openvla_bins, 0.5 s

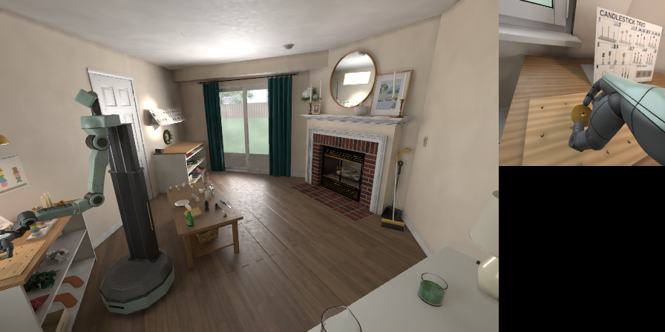R -1417 530 1185, -3 100 -9, -98 -1 18, 26, tips 22 25 129, 22 87 131, 8 53 77, -14 50 69. Base. Camera 853, -4 -96 -29

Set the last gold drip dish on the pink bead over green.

104 85 175 128 135 130 25 128 128 128 128 128 128 128 128 128 128 128 127 128 128 128
